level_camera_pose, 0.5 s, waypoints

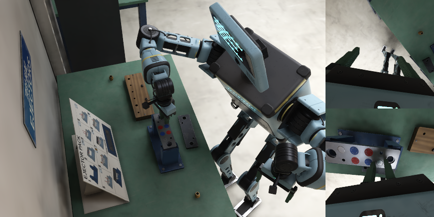R -12 1359 1058, 0 100 0, -57 0 82, 24. L 373 1232 642, 1 100 0, -74 0 67, 110. Base. Camera 1510, -1 77 64, 100 1 0
R497840515500600500443500582024 L593808411501600500426500567110 B500500500

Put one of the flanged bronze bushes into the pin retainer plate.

R498835513501600500446500584022
